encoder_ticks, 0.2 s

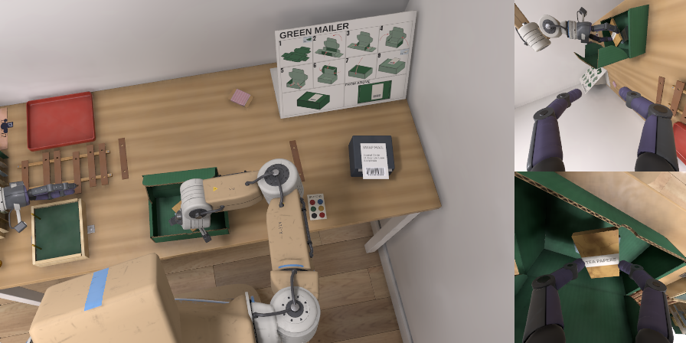R joints 80 12 -103 103 -68 -33 66, 387 -72 71, 33 15 -93, -35 94 2, 51, tips 0 -32 146, 0 35 146. L joints 72 59 -83 86 -32 47 38, 447 202 251, 11 -94 -33, 19 35 -92, 57, tips 0 37 146, 0 -36 147. Torso joints 555. Base. Camera -24 -195 1438, 34 -6 -94, -18 -98 0
2953,2188,880,3219,1279,1668,2798,51,0,-32,146,0,35,146,2867,2719,1104,3031,1682,2583,2478,57,0,37,146,0,-36,147,555,0,0,2048

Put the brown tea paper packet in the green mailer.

2902,2177,845,3148,1354,1629,2708,36,0,-23,144,0,22,144,2867,2719,1104,3031,1682,2583,2478,58,0,37,146,0,-37,147,555,0,0,2048
